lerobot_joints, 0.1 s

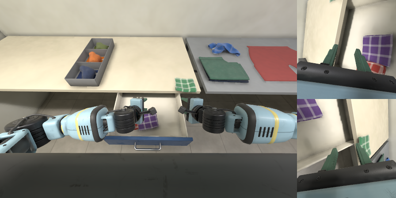R joints 88 56 -101 128 6 -59 4, 484 -186 863, 74 21 -64, 65 0 76, 48. L joints 73 30 -85 119 5 -72 -5, 480 21 865, 73 -31 -62, -65 0 -76, 45. Torso joints 448. Base. Head 0 54. Camera 163 1 1352, 59 0 -81, 0 -100 0
{"right_j1.pos": 87.6, "right_j2.pos": 55.7, "right_j3.pos": -101.4, "right_j4.pos": 127.6, "right_j5.pos": 6.4, "right_j6.pos": -58.6, "right_j7.pos": 4.4, "right_grip.pos": 44, "left_j1.pos": 72.6, "left_j2.pos": 29.5, "left_j3.pos": -84.7, "left_j4.pos": 119.0, "left_j5.pos": 5.2, "left_j6.pos": -71.8, "left_j7.pos": -5.0, "left_grip.pos": 41, "t1.pos": 447.5, "forward.pos": 0.0, "left.pos": 0.0, "turn_left.pos": 0.0, "pan.pos": 0.0, "tilt.pos": 53.9}

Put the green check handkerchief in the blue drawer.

{"right_j1.pos": 84.8, "right_j2.pos": 59.0, "right_j3.pos": -100.8, "right_j4.pos": 125.5, "right_j5.pos": -1.5, "right_j6.pos": -55.1, "right_j7.pos": 6.5, "right_grip.pos": 44, "left_j1.pos": 72.0, "left_j2.pos": 24.7, "left_j3.pos": -85.9, "left_j4.pos": 113.8, "left_j5.pos": -0.3, "left_j6.pos": -70.0, "left_j7.pos": -4.3, "left_grip.pos": 43, "t1.pos": 447.5, "forward.pos": 0.0, "left.pos": 0.0, "turn_left.pos": 0.0, "pan.pos": 0.0, "tilt.pos": 53.8}
